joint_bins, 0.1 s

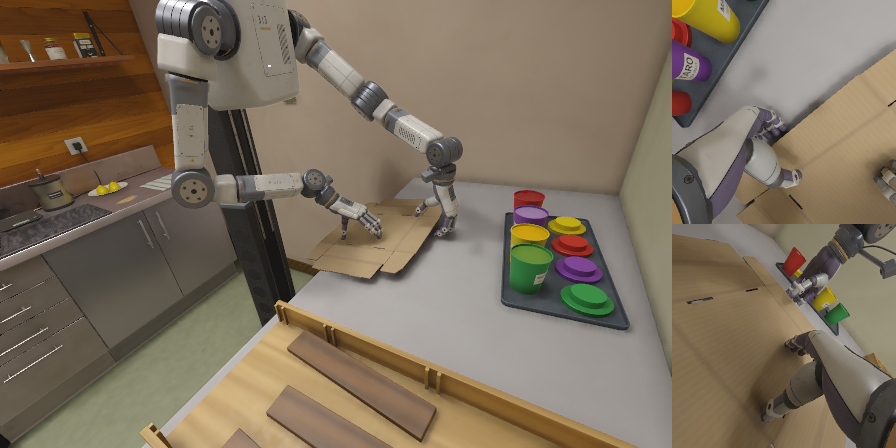R joints -16 14 -45 99 -42 -49 57, 330 -43 19, 15 -3 -99, 98 14 15, 96, tips 15 -13 123, 21 106 124, 4 106 125, -13 107 122, -28 104 102. L joints 46 -2 -63 38 42 -71 20, 527 20 41, -58 18 -80, -76 24 60, 68, tips 15 -6 124, 21 -89 125, 4 -88 125, -12 -89 122, -27 -88 110. Torso joints 905. Base. Camera 609 -816 512, -37 80 -48, 93 36 -13

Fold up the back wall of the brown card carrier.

129 128 128 128 134 126 125 255 128 128 128 128 128 128 128 128 128 128 128 128 128 128 128 125 132 127 137 127 125 132 181 128 128 128 128 128 128 128 128 128 128 128 128 128 128 128 128 128 128 128
